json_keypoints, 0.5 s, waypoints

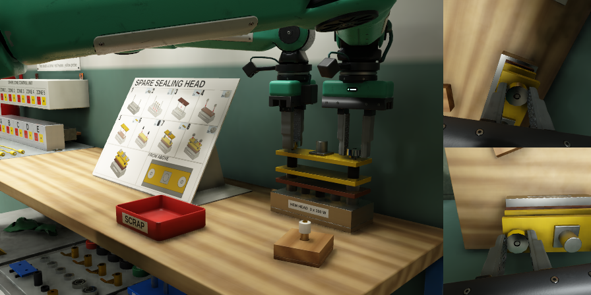R 739 -155 142, -1 0 -100, -36 93 0, 29. L 709 -22 142, 1 1 -100, 92 38 1, 29. Base. Camera 131 -698 278, 51 84 -17, 85 -52 -1
{"right": {"points": [739.7, -155.2, 262.0, 747.7, -178.0, 141.9, 730.0, -132.5, 142.0]}, "left": {"points": [707.9, -23.0, 261.9, 731.8, -12.9, 142.2, 686.7, -31.6, 141.6]}, "base": [0.0, 0.0, 0.000]}

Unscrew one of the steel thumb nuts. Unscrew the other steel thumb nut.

{"right": {"points": [740.3, -156.5, 261.7, 749.0, -156.8, 141.6, 729.0, -155.4, 141.8]}, "left": {"points": [707.2, -23.0, 261.9, 709.2, -11.9, 142.0, 708.3, -31.9, 141.8]}}
